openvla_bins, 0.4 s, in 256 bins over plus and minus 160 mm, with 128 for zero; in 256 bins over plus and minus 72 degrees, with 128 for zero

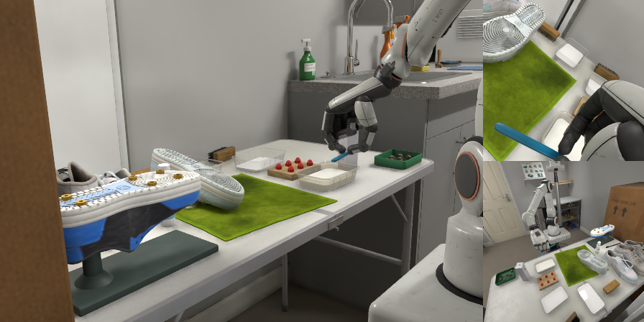R 254 -16 1146, -2 98 19, -80 -13 58, 0, tips 24 51 155, 26 76 158, 10 63 90, -15 61 80, -31 60 72. Base. Camera 1072, -3 -97 -24

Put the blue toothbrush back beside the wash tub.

190 130 183 128 153 136 0 128 128 128 128 128 128 128 128 128 128 128 128 128 128 128 128 128 128
